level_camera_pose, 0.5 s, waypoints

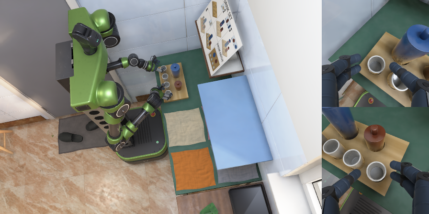R -190 1735 848, 47 78 42, 67 0 -74, 54, tips 0 -36 146, 12 35 146, -12 35 146. L -230 1718 1055, 52 74 43, 63 0 -77, 53, tips 0 35 145, 12 -35 146, -12 -35 146. Base. Camera 1825, -12 91 39, 99 13 0
R453934462547578542567500426054t500500500i500500500m500500500 L443930514552574543563500423053t500500500i500500500m500500500 B500500500

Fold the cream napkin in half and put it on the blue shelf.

R452899462547578542567500426054 L443896514552574543563500423053
